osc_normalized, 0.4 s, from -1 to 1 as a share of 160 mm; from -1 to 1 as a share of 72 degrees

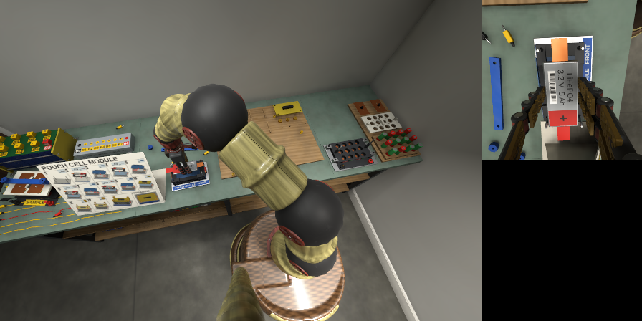R 447 419 121, -1 0 -100, -99 -12 0, 54. Camera 40 192 942, 45 -5 -89, -9 -100 0

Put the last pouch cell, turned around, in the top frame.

[0.003, -0.002, -0.165, 0.000, 0.000, 0.000, 0.24]
